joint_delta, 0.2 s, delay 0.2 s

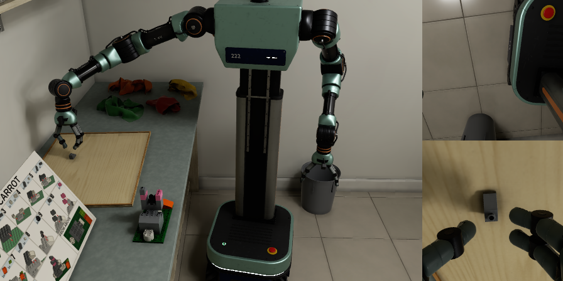R joints -6 69 55 84 -69 -131, 352 -716 868, 13 6 -99, -9 99 5, 30, tips 0 -24 145, 12 23 146, -12 23 147. L joints -52 13 102 10 -50 93, 65 299 637, 0 0 -100, 0 -100 0, 126, tips 0 75 145, 12 -74 147, -12 -74 147. Torso joints 766. Base. Camera 1631 172 1681, -85 -20 -49, -22 98 -2

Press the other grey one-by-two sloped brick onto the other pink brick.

R540465471452494480501t500500500i500500500m500501500 B500500500
